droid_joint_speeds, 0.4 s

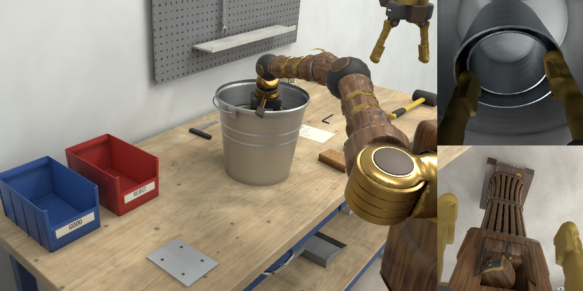R joints 145 -10 58 54 -25 -97 52, 427 63 445, 0 0 -100, 0 -100 0, 100. L joints 107 -11 -53 50 62 -67 144, 663 322 157, 19 -2 -98, 7 100 0, 68. Torso joints 477. Camera -547 551 714, 89 -7 -45, -7 -100 2

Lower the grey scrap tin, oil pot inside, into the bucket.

[0.00, 0.00, 0.00, 0.00, 0.00, 0.00, 0.00, 0.00, -0.21, 0.05, 0.06, -0.11, 0.01, 0.17, 0.05, 0.14, -0.001]
